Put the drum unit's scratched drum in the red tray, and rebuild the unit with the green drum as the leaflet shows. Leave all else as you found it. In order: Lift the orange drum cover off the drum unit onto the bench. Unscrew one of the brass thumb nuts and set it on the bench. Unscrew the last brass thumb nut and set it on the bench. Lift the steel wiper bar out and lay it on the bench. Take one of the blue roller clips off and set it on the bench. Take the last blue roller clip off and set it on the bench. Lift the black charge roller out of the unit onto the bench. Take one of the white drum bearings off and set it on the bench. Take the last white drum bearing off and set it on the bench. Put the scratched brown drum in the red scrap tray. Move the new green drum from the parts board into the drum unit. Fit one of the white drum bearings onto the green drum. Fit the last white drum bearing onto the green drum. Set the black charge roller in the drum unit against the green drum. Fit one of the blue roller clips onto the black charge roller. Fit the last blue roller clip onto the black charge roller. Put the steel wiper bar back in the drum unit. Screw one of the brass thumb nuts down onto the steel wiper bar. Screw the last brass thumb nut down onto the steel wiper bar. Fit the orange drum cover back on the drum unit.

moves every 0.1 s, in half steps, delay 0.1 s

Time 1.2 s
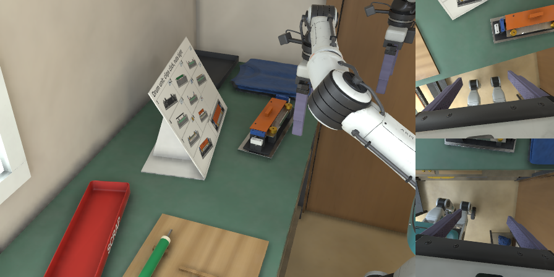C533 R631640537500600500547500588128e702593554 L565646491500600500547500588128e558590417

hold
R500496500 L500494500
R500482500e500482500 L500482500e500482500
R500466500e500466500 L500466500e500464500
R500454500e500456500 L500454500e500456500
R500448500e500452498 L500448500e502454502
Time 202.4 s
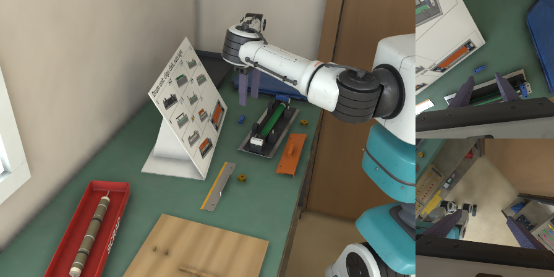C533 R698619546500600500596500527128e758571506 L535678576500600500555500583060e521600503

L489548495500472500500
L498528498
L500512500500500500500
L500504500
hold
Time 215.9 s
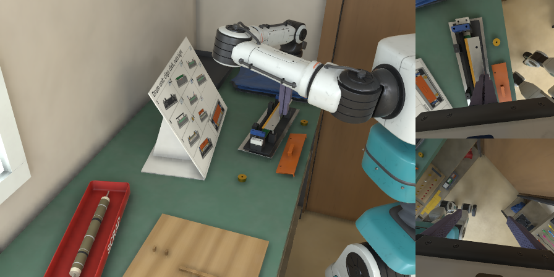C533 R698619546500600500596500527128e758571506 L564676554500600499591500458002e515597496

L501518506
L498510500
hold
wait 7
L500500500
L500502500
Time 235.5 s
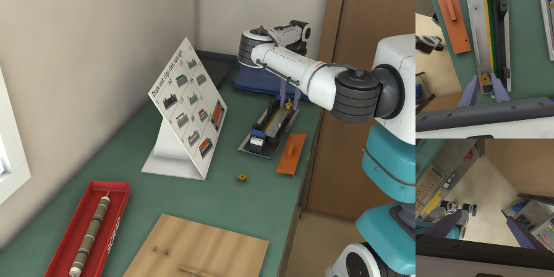C533 R697619546500600500596500527128e758571506 L572683575501600499408501540034e532605512

L500500500500410500500
L500500500500394500500e498498500
L498500500500392500500
L500500500498390502500e502494502
L500500500498390500500
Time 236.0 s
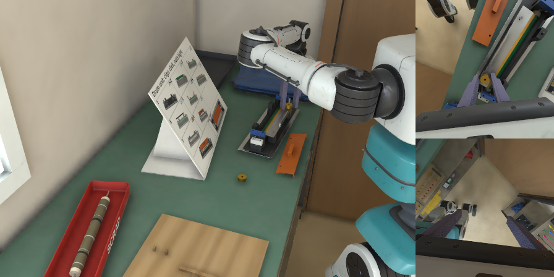C533 R697619546500600500596500527128e758571506 L572683575501600500405501468034e532605512

Re500502500 L500500500500392500500e500494500
L500502500500392500500
L500498500500392500500
L500498500498392500500e505494503
L500500500498392500500
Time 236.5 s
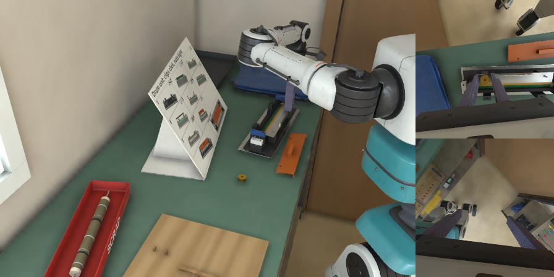C533 R697619546500600500596500527128e758571506 L572683575501600500478500403034e532604512

L500500502500392502500
L500500500500392502500e502496502
L500500498500392500500
L500500500500392500500e502494502
L500500500498392500500
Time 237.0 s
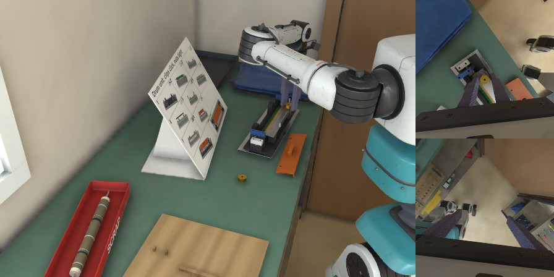C533 R697619546500600500596500527128e758571506 L572683575500600500564500423034e532603512

L500500500498392500500
L500500500500392500500e500496500
L500500500500392500500
L500500500500392500500e502492502
L502502500500392500500
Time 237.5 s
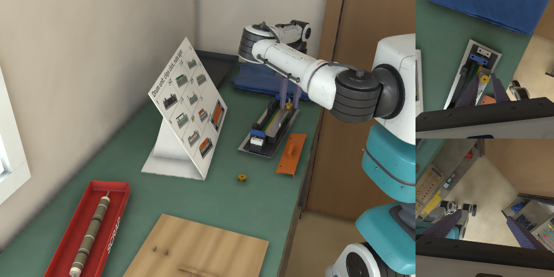C533 R697619546500600500596500527128e758571506 L572683575500600500597500524034e533602513

L502498500500392500500
L500498498500392500500e500492500
L498500500500390500500
L500500500500390500500
L502502500500392500500e502496502
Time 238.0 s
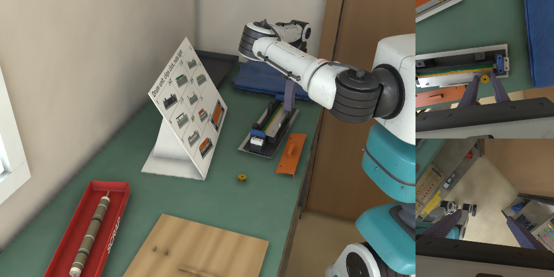C533 R697619546500600500596500527128e758571506 L571683575500600500530500595034e533600513

L500500500500392500500
L500498500500398500466e502492502
L500500500500432500500
hold
L500500500500534500500
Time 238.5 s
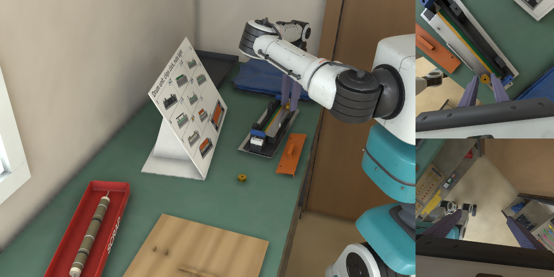C533 R697619546500600500596500527128e758571506 L572683575500600500445501583034e533599513

L500500500500584500500
L500500500500606498500e500502500
L500500500500608498500
L500500500500608500500
L500500500500608500500
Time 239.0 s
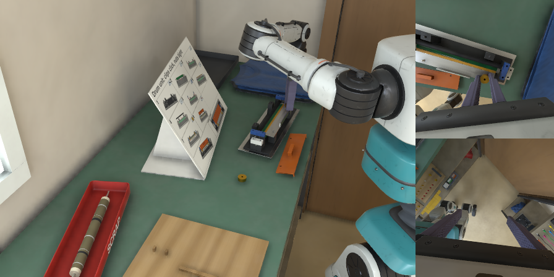C533 R698619546500600500596500527128e758571506 L572683575501600500510500599023e533600513

L500500500500608500500e500502500
L500500500500608500500
L500500500502608500500
L500500500502608498500e495502497
L500500500500610498500
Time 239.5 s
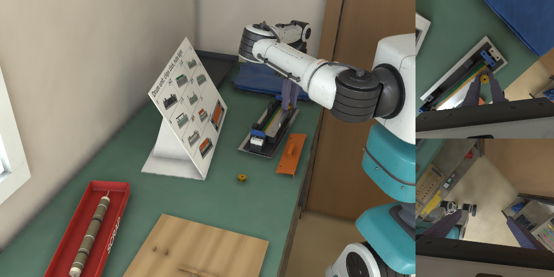C533 R698619546500600500596500527128e758571506 L572683575500600500590500544023e533602512

L500500500500610500500
L500500500502608500500
L500500500500608500500e502500502
L500500500500608500500
L500500500500608500500
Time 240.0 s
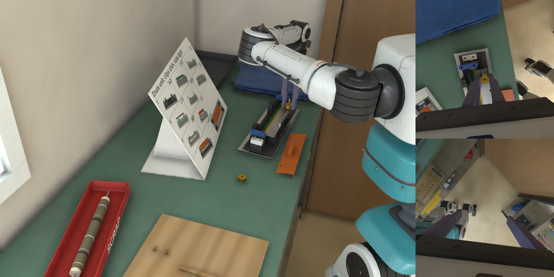C533 R697619546500600500596500527128e758571506 L572683575500600499584500446022e532603512

L500500500500608500500e497500496
L502500500502608498500
L502500500500608498500
L502500500500610500500e502502502
L502500500500610500500
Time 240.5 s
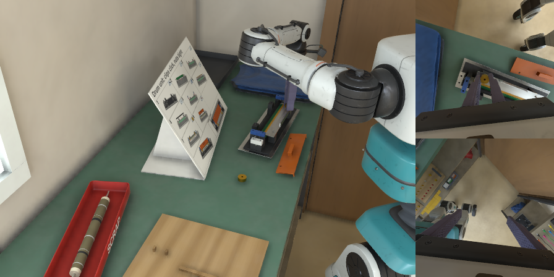C533 R697619546500600500596500527128e758571506 L572683575500600500499500400022e532604512

L502500500500608498500
L502500500500608498500e498502498
L502500500500608498500
L502500500502608498500
L502500500502608498500e496502499
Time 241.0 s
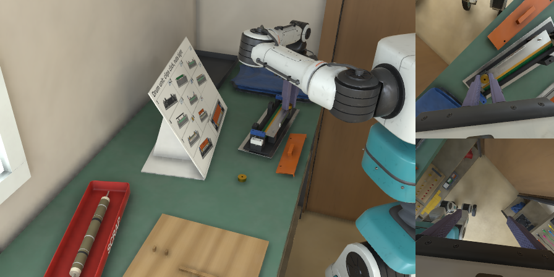C533 R697619546500600500596500527128e758571506 L572683575500600499414500449022e532604512

L502500500500608498500
L502500500500602498512
L500500500500570498500
L500500500500534498500e498496498
hold
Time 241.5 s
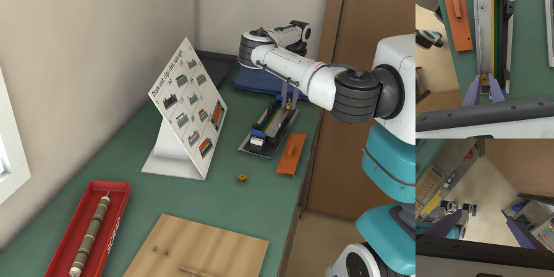C533 R697619546500600500596500527128e758571506 L572683575500600500405500532022e532606512

L500500500
L500500498500500500500
hold
L498500500
hold
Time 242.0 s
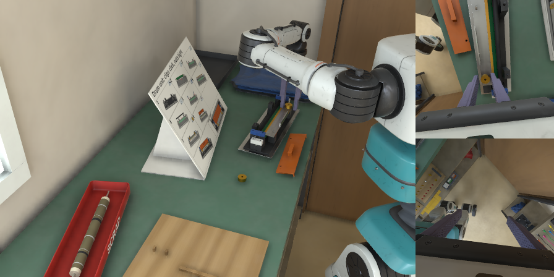C533 R697619546500600500596500527128e758571506 L572683575500600500408501540034e532605512

hold
hold
L500500500500454500500
L500500500500408500500
L500500500500392500500e498498500
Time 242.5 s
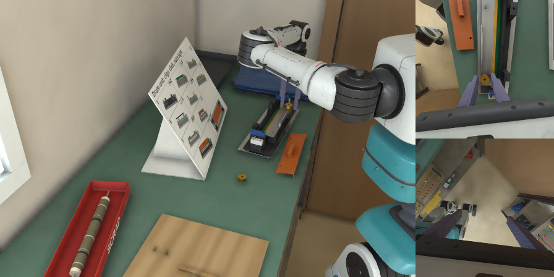C533 R697619546500600500596500527128e758571506 L572683575501600500402501518034e532605512

L500500500500392500500
L500498500500392500500e500496502
L500500500498392500500
L500500500498392500500e503494504
L500502500500392500500
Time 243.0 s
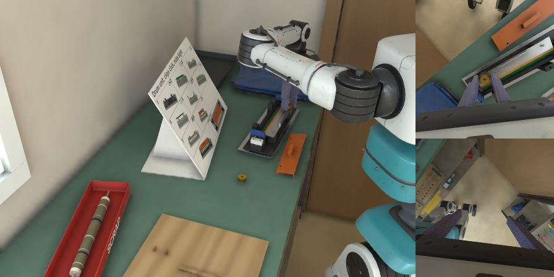C533 R697619546500600500596500527128e758571506 L572683575501600500433500426034e532605512

L500500500500392502500
Re500500498 L500500500498392500500e502494502
L500500502500392500500
L502498500500392500500
Re500500498 L500500498498392500500e502496502
